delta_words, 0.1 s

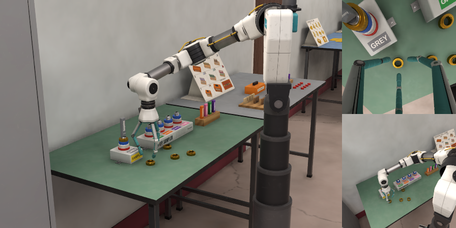R -103 745 1900, 1 100 0, 100 -1 -5, 58, tips 0 -35 200, 31 17 199, -31 18 200. Base. Camera 795, 0 29 96, 100 2 0

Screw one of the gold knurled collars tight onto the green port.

R right 1 down 15 near 12 ccw 4 close 1t500500500i499500500m500500500 B500500500
